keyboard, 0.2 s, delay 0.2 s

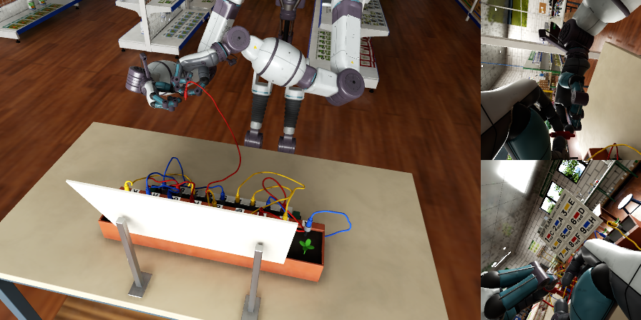R -168 620 1009, 98 -1 -20, -20 0 -98, 12, tips 24 35 133, 26 82 135, 9 54 92. L -165 594 992, -26 64 -72, 97 16 -20, 1, tips 24 -40 133, 28 -66 135, 9 -56 79. Base. Camera 861, 3 66 75, 100 -4 0

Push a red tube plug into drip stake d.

R> a14 f2 w2 j1 L> d28 r13 s34 i1 q6 x1
